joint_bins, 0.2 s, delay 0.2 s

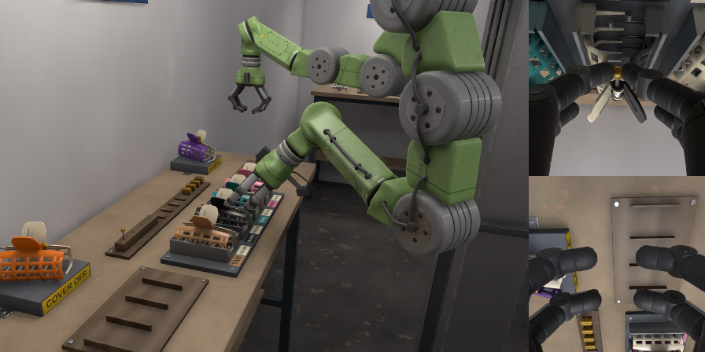R joints 29 11 69 30 125 141 -84, 524 -439 1032, 0 0 -100, -100 0 0, 26, tips 18 -21 131, 18 21 131, -18 20 130, -18 -20 130. L joints -44 -27 10 129 123 98 101, 391 51 940, 64 -1 -76, 0 100 0, 4, tips 19 10 147, 18 -10 146, -18 -40 147, -18 41 147. Torso joints 788. Base. Camera 127 899 1333, 23 -91 -35, -96 -26 4

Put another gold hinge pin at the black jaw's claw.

128 128 128 128 128 128 128 52 128 128 128 128 128 128 128 128 128 128 128 128 129 128 127 127 128 125 129 0 128 128 128 128 128 128 128 128 128 128 128 128 128 128 128 128
